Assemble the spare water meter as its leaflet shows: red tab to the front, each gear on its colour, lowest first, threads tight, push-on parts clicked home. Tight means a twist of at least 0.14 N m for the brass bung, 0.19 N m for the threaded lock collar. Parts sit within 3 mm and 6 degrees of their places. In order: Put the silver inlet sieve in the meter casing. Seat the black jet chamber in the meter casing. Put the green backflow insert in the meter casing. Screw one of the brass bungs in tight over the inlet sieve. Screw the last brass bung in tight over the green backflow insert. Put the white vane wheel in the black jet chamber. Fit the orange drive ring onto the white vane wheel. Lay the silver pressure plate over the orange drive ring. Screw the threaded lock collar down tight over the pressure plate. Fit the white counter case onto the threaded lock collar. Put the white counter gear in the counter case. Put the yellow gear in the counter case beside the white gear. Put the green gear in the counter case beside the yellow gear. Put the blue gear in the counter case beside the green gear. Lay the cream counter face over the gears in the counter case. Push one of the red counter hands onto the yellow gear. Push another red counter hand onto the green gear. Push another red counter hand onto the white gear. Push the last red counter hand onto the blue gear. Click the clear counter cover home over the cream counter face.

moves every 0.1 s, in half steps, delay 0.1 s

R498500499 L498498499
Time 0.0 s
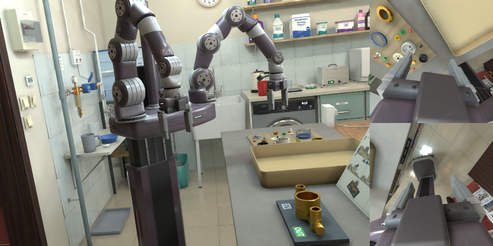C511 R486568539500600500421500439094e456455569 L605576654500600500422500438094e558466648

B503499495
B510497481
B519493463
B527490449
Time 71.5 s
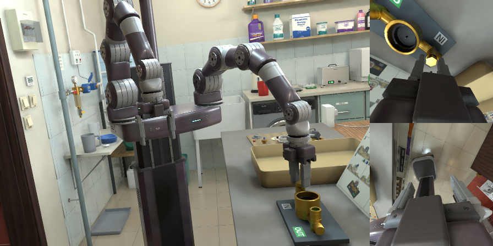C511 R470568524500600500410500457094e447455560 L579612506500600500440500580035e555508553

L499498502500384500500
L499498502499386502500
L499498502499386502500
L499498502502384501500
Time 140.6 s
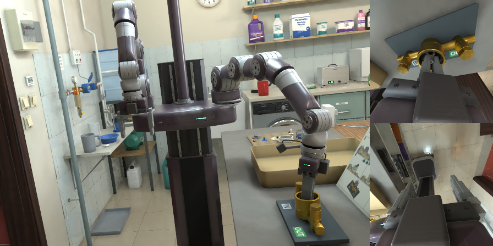C511 R450568553500600500400500505094e447456596 L577615487487599506446498416011e566518537

L499502502500500500505
hold
hold
hold
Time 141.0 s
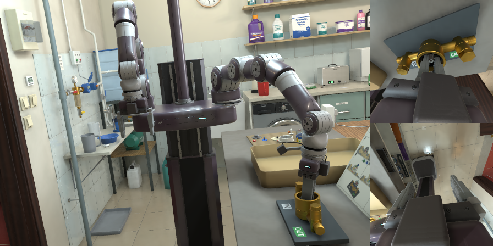C511 R450568553500600500400500505094e447456596 L577616487487599506446498416016e566518537

hold
L499470502
L500444509500498500500
L514436539498494499500
L529442574499488497515
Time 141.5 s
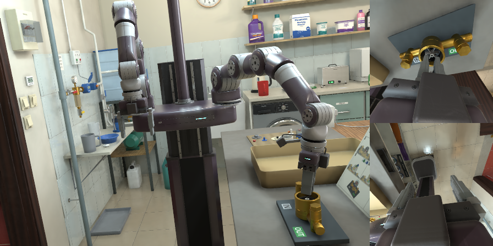C511 R450568553500600500400500505094e447456596 L578607490487599505447498415016e567508540

L541460603501482494500
L548480620503478495500
L550490625503476495500
L550490625503474495500
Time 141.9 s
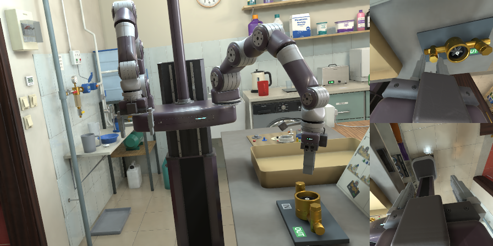C511 R450568553500600500400500505094e447456596 L588602513490599503461499408031e573491551

L550490625502472492500
L552490626502470492500
L551490628503466495500
L551490628503464495500
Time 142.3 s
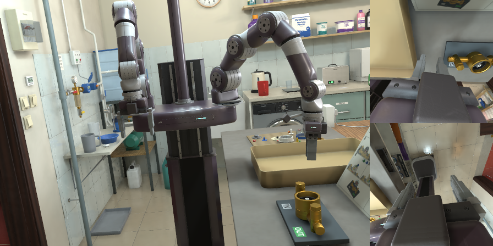C511 R450568553500600500400500505094e447456596 L600600539494600501483500401031e581482566

L550490625502462492500
L550490625502460492500
L549490622501458494500
L546492619500458496500
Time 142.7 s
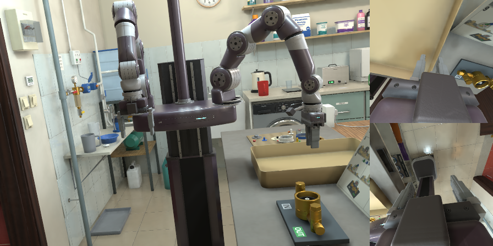C511 R450568553500600500400500505094e447456595 L612598565498600499512500401031e588477582

L538492596502464496500
L527494570504474497500
L514496539503486499500
hold
